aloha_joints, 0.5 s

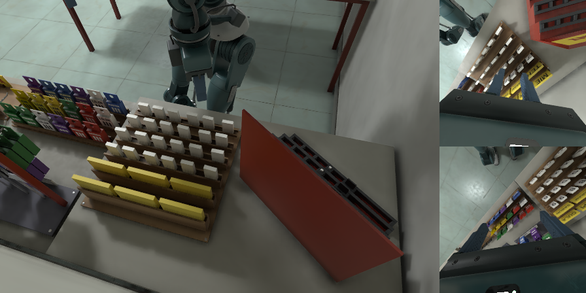R joints 114 9 -89 85 -67 97 -103, 416 25 374, 0 0 -100, 0 100 0, 110. L joints 20 105 -13 119 106 -90 -5, 322 422 286, -1 0 -100, 49 87 0, 34. Torso joints 444. Base. Camera 547 776 695, -33 -44 -84, -76 65 -4
[0.357, 1.826, -0.231, 2.073, 1.847, -1.579, -0.085, 0.31, 1.991, 0.164, -1.550, 1.481, -1.163, 1.692, -1.794, 1.00, 0.444, 0.000, 0.000, 0.000]

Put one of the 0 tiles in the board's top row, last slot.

[0.529, 1.981, -0.736, 2.331, 1.730, -1.222, -0.391, 0.31, 1.992, 0.163, -1.550, 1.480, -1.163, 1.692, -1.795, 1.00, 0.444, 0.000, 0.000, 0.000]
